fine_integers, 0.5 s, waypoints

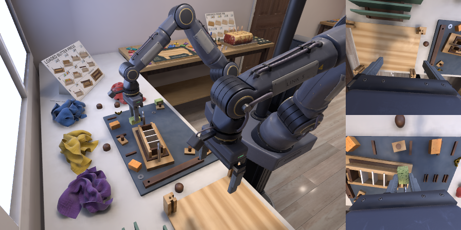R 522 -263 925, 0 2 -100, 11 -99 -2, 29. L 471 250 1064, 0 0 -100, 0 -100 0, 110. Base. Camera 743 493 1486, -40 -71 -58, -88 48 2
52211,-26257,92534,-31149,-1776,26,2947,47099,25037,106418,-31409,-4,29,11000,0,0,0

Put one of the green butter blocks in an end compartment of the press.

50224,-12645,93516,-30987,1121,5,2684,47100,25076,106408,-31416,-4,11,11000,13,5,3
